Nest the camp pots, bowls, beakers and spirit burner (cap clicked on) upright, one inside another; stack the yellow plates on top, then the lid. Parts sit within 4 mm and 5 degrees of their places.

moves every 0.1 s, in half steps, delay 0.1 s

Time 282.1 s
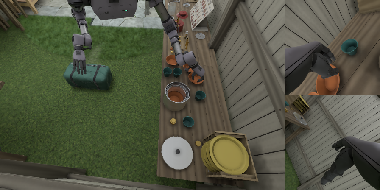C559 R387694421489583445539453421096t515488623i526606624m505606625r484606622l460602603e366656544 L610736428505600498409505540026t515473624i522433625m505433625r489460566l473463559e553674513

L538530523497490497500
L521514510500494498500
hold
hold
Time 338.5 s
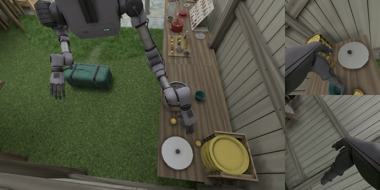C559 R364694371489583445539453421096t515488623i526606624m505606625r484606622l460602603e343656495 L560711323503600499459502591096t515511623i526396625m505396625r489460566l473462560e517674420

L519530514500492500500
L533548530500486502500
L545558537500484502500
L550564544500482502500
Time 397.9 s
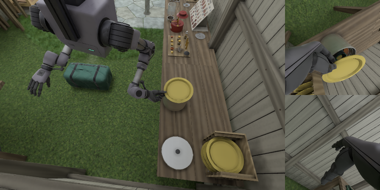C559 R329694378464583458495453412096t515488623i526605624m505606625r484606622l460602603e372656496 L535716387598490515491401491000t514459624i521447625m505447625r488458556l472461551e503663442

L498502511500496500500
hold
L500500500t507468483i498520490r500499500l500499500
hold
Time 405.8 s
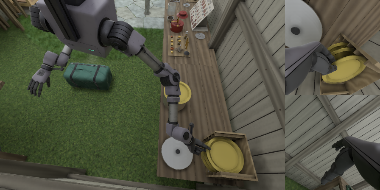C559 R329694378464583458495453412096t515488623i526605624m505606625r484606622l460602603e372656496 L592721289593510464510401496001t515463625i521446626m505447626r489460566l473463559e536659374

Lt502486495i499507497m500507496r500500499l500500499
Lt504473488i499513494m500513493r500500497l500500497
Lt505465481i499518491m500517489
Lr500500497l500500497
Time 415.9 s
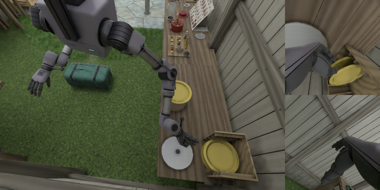C559 R329694378464583458495453412096t515488623i526606624m505606625r484606622l460602603e372656496 L582732299588511455510401495018t515470624i522437625m505437625r489460566l473462559e534663385

L509504494
hold
L502500500
L500500500
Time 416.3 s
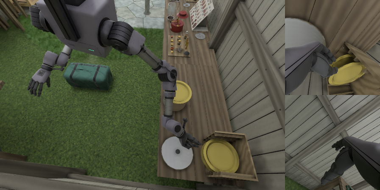C559 R329694378464583458495453412096t515488623i526605624m505606625r484606622l460602603e372656496 L584733298588511453510401495018t515470624i522437625m505437625r489460566l473462559e534663385

hold
L502500500
L513498493
L526498486
L533496483500502498500
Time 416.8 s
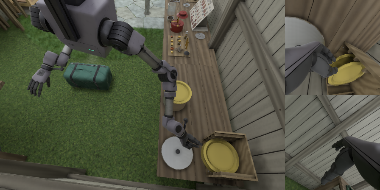C559 R329694378464583458495453412096t515488623i526605624m505606625r484606622l460602603e372656496 L587733296588511453510401495018t515470624i522437625m505437625r489460566l473462559e534663383

L533498483
L529500484
L524500487
L513500493
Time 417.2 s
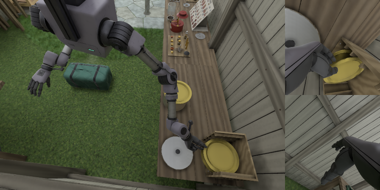C559 R329694378464583458495453412096t515488623i526606624m505606625r484606622l460602603e372656496 L593732293587510452509400495018t515470624i522437625m505437625r489460566l473462559e533663378

hold
hold
Lt500499500i500502500m500501500
Lt500496500i500505500m500504500
Li500505500
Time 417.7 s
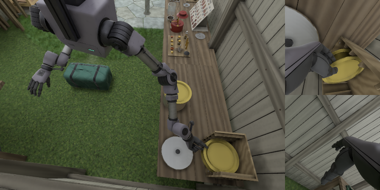C559 R329694378464583458495453412096t515488623i526606624m505606625r484606622l460602603e372656496 L593732293587510452509401495017t515469624i522438625m505437625r489460566l473462559e533663378

Lt500496501i499506500m500504501
Lt500497501i499506500m500504501
Lt500496500i499506500m500505500
Lt500494500i499505500m500506500
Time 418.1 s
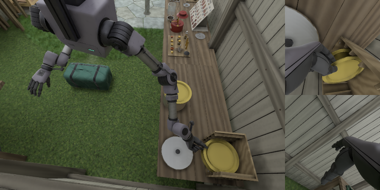C559 R329694378464583458495453412096t515488623i526605624m505606625r484606622l460602603e372656496 L593732293587510452509401495006t515465625i521445626m505443626r489460566l473462559e533663378

Lt500494499m500506499
Lt500498500i500503499m500502500
Lt502486495i499510496m500506496r500500499l500500499
L500498500t504473488i499516493m500512493r500500497l500500497
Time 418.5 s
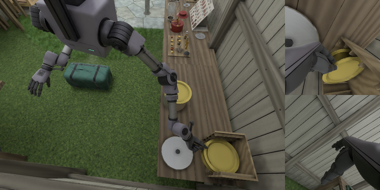C559 R329694378464583458495453412096t515488623i526606624m505606625r484606622l460602603e372656496 L593732293587510452509401495000t515462625i521448626m505447626r489460566l473462559e533663378

L490492500t505464480i498520490m500516490
L480484502t505466481r500500497l500500498
L464482504t506466481i498522490m500516490r500500497l500500498
L450486505t506466482l500500498
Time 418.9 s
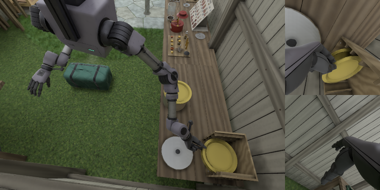C559 R329694378464583458495453412096t515488623i526605624m505606625r484606622l460602603e372656496 L589730293587510452509401495000t514460624i521448626m505448625r489460562l473462556e535662381

L430492507r500500497l500500498
L416492510
L410492511m500515491r500499497l500499498
L412492509
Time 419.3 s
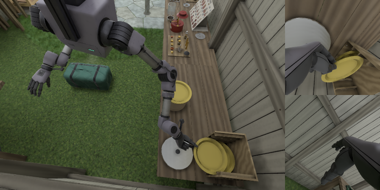C559 R329694378464583458495453412096t515488623i526606624m505606625r484606622l460602603e372656496 L573728295587510452509401495000t514460624i521448626m505448624r489460558l473462554e532664386

L408486509
L407480514500498500500r500499499l500499498
L418472536500494498500
L437466560501488496500
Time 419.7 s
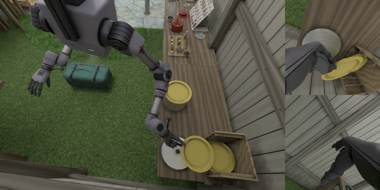C559 R329694378463583458495453412096t515488623i526606624m505606625r484606622l460602603e372656496 L554724299588510454509401495000t514461624i521449626m505448624r488458557l472460551e526670391

L459464584501482496500t506465481m500515492r500499499l500499499
L471462596501478494500
L479462603501476494500
L481462600503476493500
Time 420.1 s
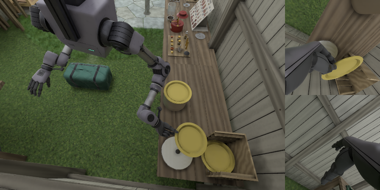C559 R329694378464583458495453412096t515488623i526605624m505606625r484606622l460602603e372656496 L546716319594508466507400495000t514461624i521449626m505448625r488457556l472460550e526668403

L481462602503476493500
L481464600503478493500
L481466602502476491500
L481470604502476491500
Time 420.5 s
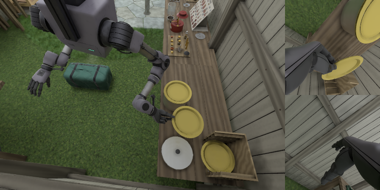C559 R329694378464583458495453412096t515488623i526605624m505606625r484606622l460602603e372656496 L542708341598505482504400494000t514461624i521449626m505448625r488457556l472460550e525665415

L480480607501476494500
L478488609503476493500
L478500607503476493500
L478508607503476493500
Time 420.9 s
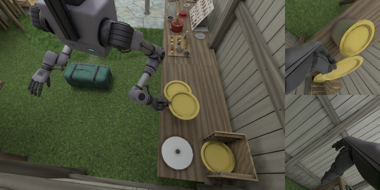C559 R329694378464583458495453412096t515488623i526606624m505606625r484606622l460602603e372656496 L537705364600501499501400493000t514461624i521449626m505448625r488457556l472460550e516663431

L479520603503476493500
L482526596501478494500
L485524573501484496500
L492518549501488496500
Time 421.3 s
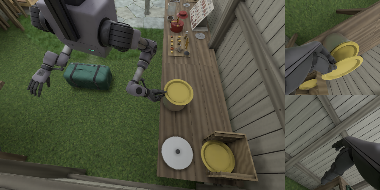C559 R329694378464583458495453412096t515488623i526605624m505606625r484606622l460602603e372656496 L533709384599498514499400492000t514461624i521449626m505448625r488457556l472460550e505661444

L497510523
L498504511t507464481m500514492
L499502504
hold
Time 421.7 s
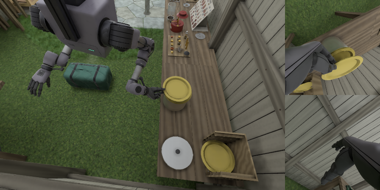C559 R329694378464583458495453412096t515488623i526605624m505606625r484606622l460602603e372656496 L533711388599497516498400492000t514461624i521449626m505448625r488457556l472460550e503660445

hold
hold
L500498500494498501500
L498496500488498503500
L498504500488500503500
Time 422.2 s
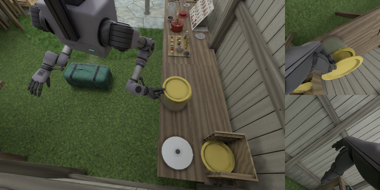C559 R329694378464583458495453412096t515488623i526605624m505606625r484606622l460602603e372656496 L533711388599498517499400495000t514461624i521449626m505448625r488457556l472460550e503659446

L496516501490502502500
L498532500492500502500
L500540502
L500536500
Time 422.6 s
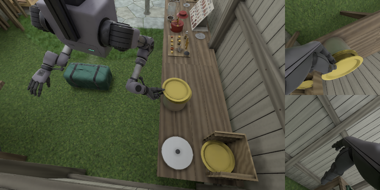C559 R329694378464583458495453412096t515488623i526605624m505606625r484606622l460602603e372656496 L532715388599501517500400502000t514461624i521449626m505448625r488457556l472460550e502660446

L500528500t505472487i499516493m500510495
L500516500t502490497i500506498m500504498
Lt500501500i500499500m500499500
hold
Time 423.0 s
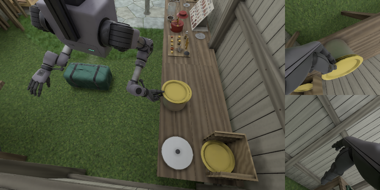C559 R329694378464583458495453412096t515488623i526605624m505606625r484606622l460602603e372656496 L532720388599501517500400502000t514462625i521449626m505448625r488457556l472460550e501661445

Li500499500m500499500
Lt500500499i500499500m500499500
Lt500502500i500497500m500497500
Lt500506500i501489501m500493500r500501503l500501503
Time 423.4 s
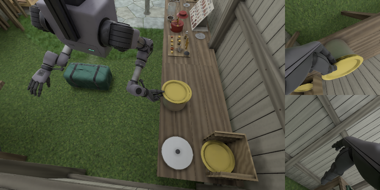C559 R329694378464583458495453412096t515488623i526605624m505606625r484606622l460602603e372656496 L532720388599501517500400502003t514464624i521446626m505446625r488457556l472460550e501661445

Lt501507500i501490499m500492500r500502506l501502505
Lt501504500i501494499r500503507l501502506
Lt501501500r500501506l500502505
Lt500499500r500500504l500501504
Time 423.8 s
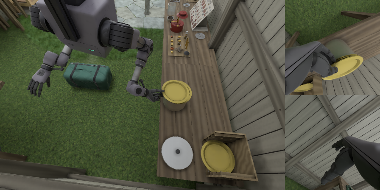C559 R329694378464583458495453412096t515488623i526606624m505606625r484606622l460602603e372656496 L532720388599501517500400502017t515470625i522437625m505438625r489460563l473462557e501661445

L498500498
L483500497
L468502495r500500501
L472514492
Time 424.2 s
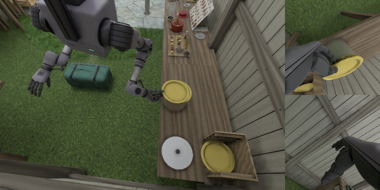C559 R329694378464583458495453412096t515488623i526606624m505606625r484606622l460602603e372656496 L529720387599501517500400502016t515469624i522437625m505438625r489460566l473463559e496662446

L488524490
L507520496
L518510500
L523506503
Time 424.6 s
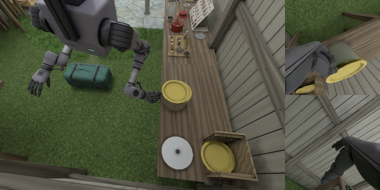C559 R329694378464583458495453412096t515488623i526605624m505606625r484606622l460602603e372656496 L529724386599500517500400501016t515469625i522437625m505438625r489460566l473463559e496664444

L523506503
L519510504
L513512503
L506510501
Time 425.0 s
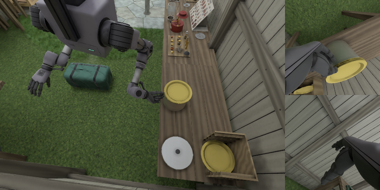C559 R329694378464583458495453412096t515488623i526606624m505606625r484606622l460602603e372656496 L533726387599500517500400502016t515469625i522437625m505438625r489460566l473463559e500663443

hold
hold
hold
L487492488500502500500
L474486473500506500500t500501500i500499500m500499500
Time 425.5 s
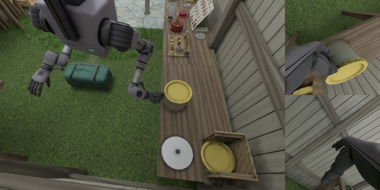C559 R329694378464583458495453412096t515488623i526605624m505606625r484606622l460602603e372656496 L533727387599500517500400501016t515469625i522437625m505438625r489460566l473463559e500664442

L475488442500510502500
L486496415502516502500
L495498399500518502500
L494500395500520502500
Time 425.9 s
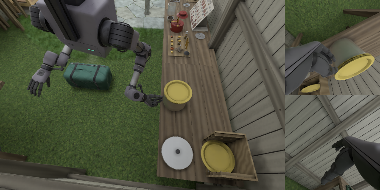C559 R329694378464583458495453412096t515488623i526605624m505606625r484606622l460602603e372656496 L529725373600501508501400501018t515470625i522436625m505437625r489460566l473463559e498671434

L496500396500520502500
L499500398500520502500
L509504400501520504500
L522508401501522504500
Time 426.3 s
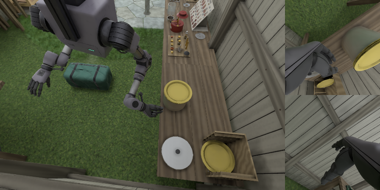C559 R329694378464583458495453412096t515488623i526605624m505606625r484606622l460602603e372656496 L529725350600503494503400500018t515470625i522436625m505437625r489460566l473463559e500677421

L538512408501524504500
L551518413501524504500
L561520423501524504500
L570522428501524504500
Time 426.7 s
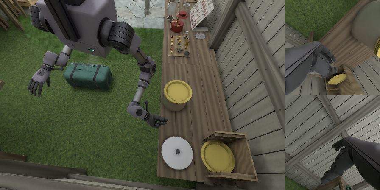C559 R329694378464583458495453412096t515488623i526605624m505606625r484606622l460602603e372656496 L537728330597505478505400499018t515470625i522436625m505437625r489460566l473463559e510677409

L579526438501524504500
L582528444501522504500
L587528449501522504500
L588528453501522504500
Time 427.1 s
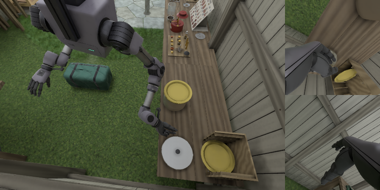C559 R329694378464583458495453412096t515488623i526605624m505606625r484606622l460602603e372656496 L554734316592507462507400497018t515470625i522436625m505437625r489460566l473463559e523671400

L591528458501520504500
L592530462501520504500
L591530464501520504500
L584528470500518502500
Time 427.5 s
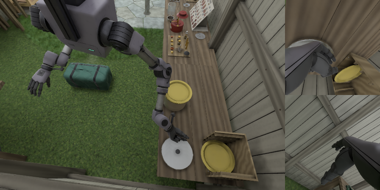C559 R329694378464583458495453412096t515488623i526606624m505606625r484606622l460602603e372656496 L573740307586509449508400495018t515470625i522436625m505437625r489460566l473463559e529667392

L565522478500514502500
L544516486500510502500
L522510495
L510506500
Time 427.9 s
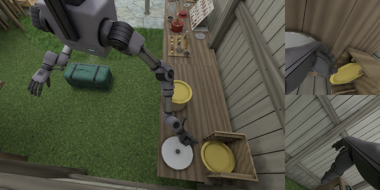C559 R329694378464583458495453412096t515488623i526606624m505606625r484606622l460602603e372656496 L585744302581510442509401494018t515470625i522436625m505437625r489460566l473463559e530667387

hold
hold
hold
L512500491502502500500
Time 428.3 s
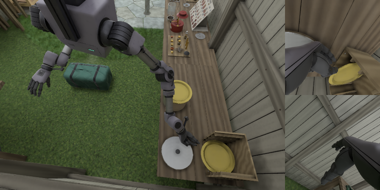C559 R329694378464583458495453412096t515488623i526605624m505606625r484606622l460602603e372656496 L586744302581510442509401494018t515470625i522436625m505437625r489460566l473463559e530667387

L527500482
L533498474
L532498477
L528500480
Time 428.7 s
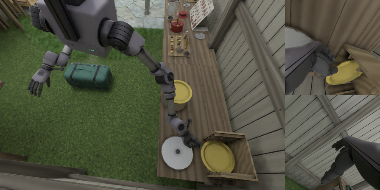C559 R329694378464583458495453412096t515488623i526605624m505606625r484606622l460602603e372656496 L592744298580511441508401493018t515470625i522436625m505437625r489460566l473463559e529667381

L525500482
L514500491
hold
hold
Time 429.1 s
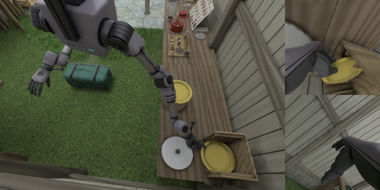C559 R329694378464583458495453412096t515488623i526605624m505606625r484606622l460602603e372656496 L596744295580511441509401493018t515470625i522436625m505437625r489460566l473463559e527668377

Lt500498500i500502500m500501500
Lt500494500i500505500m500505500
hold
Lt500495500i500505500m500505500
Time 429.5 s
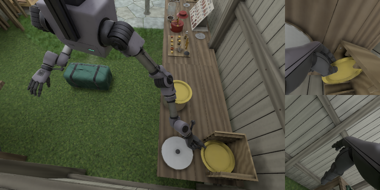C559 R329694378464583458495453412096t515488623i526605624m505606625r484606622l460602603e372656496 L596744296580511441509401493010t515465625i522440625m505441625r489460566l473463559e527668377

Lt500495500i500505500m500505500
Lt500495500i499505500m500505500
Lt500495500i499506500m500505500
Lt500498499i500501499m500500499
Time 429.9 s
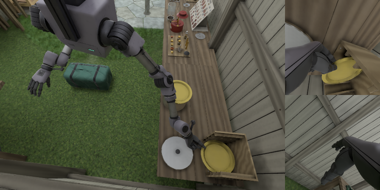C559 R329694378464583458495453412096t515488623i526606624m505606625r484606622l460602603e372656496 L595744296580511441509401493001t515461625i521446626m505446626r489460566l473463559e527668377

Lt502485494i499506497m500506496r500500498l500500499
Lt504472487i499512494m500512493r500500497l500500498
Lt505465481i499517492m500516491r500500497l500500497
Lt505467482r500500497
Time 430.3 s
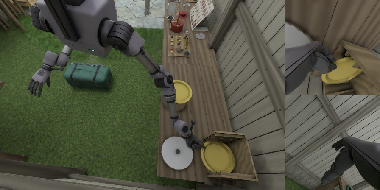C559 R329694378464583458495453412096t515488623i526605624m505606625r484606622l460602603e372656496 L596744295580511441508401493000t514459624i521447625m505446624r489460563l473463557e527668377

L498500500i499517492r500500497l500500498
L490492500m500516491r500500497l500500498
L480486502r500500497l500500498
L466484505
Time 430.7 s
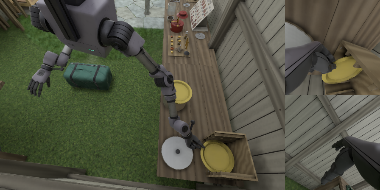C559 R329694378464583458495453412096t515488623i526605624m505606625r484606622l460602603e372656496 L593742296580511441509401493000t514458624i521446625m505446625r489460560l473463554e529667379

L456486505r500499497l500499498
L438488505
L424492506
L418494507r500499499l500499498
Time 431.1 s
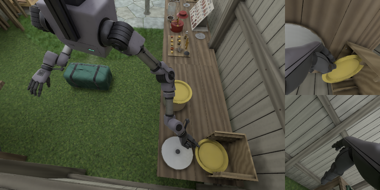C559 R329694378464583458495453412096t515488623i526605624m505606625r484606622l460602603e372656496 L581740297580511441509401493000t514458624i521446625m505446625r488459557l473462553e530667386

L416494508
L414488508
L410482511
L417474522500498498500
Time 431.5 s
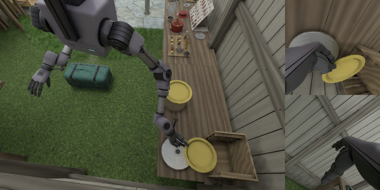C559 R329694378464583458495453412096t515488623i526606624m505606625r484606622l460602603e372656496 L562738299580511441509401493000t514458624i521446625m505446625r488458556l472461551e526670392

L426466536500492498500
L447456558499484496500
L467450577501480494500
L479448584501478494500
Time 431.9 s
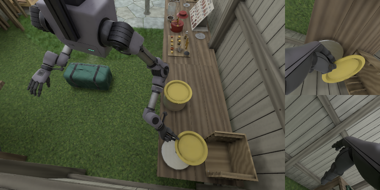C559 R329694378464583458495453412096t515488623i526605624m505606625r484606622l460602603e372656496 L550729311585510449508401493000t514458624i521446625m505446625r488458556l472461551e525669402

L480448588501476494500
L480448586501474494500
L480446588501474494500
L480448588501474494500
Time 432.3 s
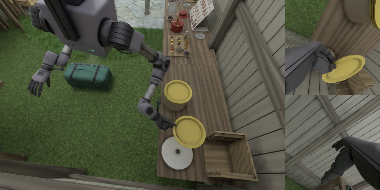C559 R329694378464583458495453412096t515488623i526605624m505606625r484606622l460602603e372656496 L546718330593508465506400494000t514458624i521446625m505446625r488458556l472461551e527665413

L480450588501474494500
L480452588500474492500
L480456590502474491500
L477466595503474493500
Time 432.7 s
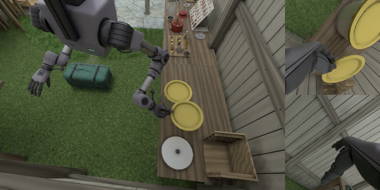C559 R329694378464583458495453412096t515488623i526605624m505606625r484606622l460602603e372656496 L541707350598504482503400494000t514458624i521446625m505446625r488458556l472461551e524662423

L478480597501474494500
L476492599500472492500
L477504601502472491500
L477516593503474493500
